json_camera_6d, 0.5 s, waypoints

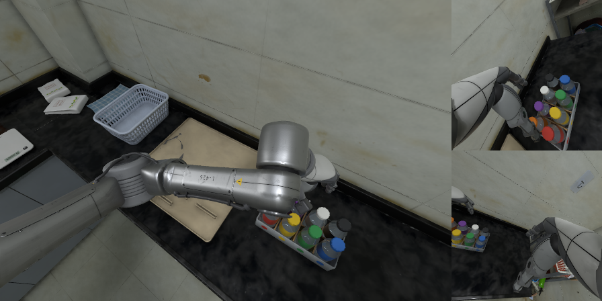R 283 215 158, 3 60 80, 81 -48 33, 104, tips 9 -10 133, 25 112 135, 7 113 135, -11 113 131. L 199 104 499, 0 59 81, -96 23 -17, 104, tips 9 10 133, 26 -112 135, 7 -112 135, -11 -43 71. Base. Camera 1470, -3 -60 -80
{"right": {"position": [0.283, 0.215, 0.158], "rotation": [-0.582, -0.639, 0.503, 0.813, -0.478, 0.333], "gripper": 0.104, "thumb": [0.009, -0.010, 0.133], "index": [0.025, 0.112, 0.135], "middle": [0.007, 0.113, 0.135], "ring": [-0.011, 0.113, 0.131]}, "left": {"position": [0.199, 0.104, 0.499], "rotation": [0.290, 0.776, -0.560, -0.957, 0.233, -0.173], "gripper": 0.104, "thumb": [0.009, 0.010, 0.133], "index": [0.026, -0.112, 0.135], "middle": [0.007, -0.112, 0.135], "ring": [-0.011, -0.043, 0.071]}, "base": [0.000, 0.000, 0.000]}

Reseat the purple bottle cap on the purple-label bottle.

{"done": true}
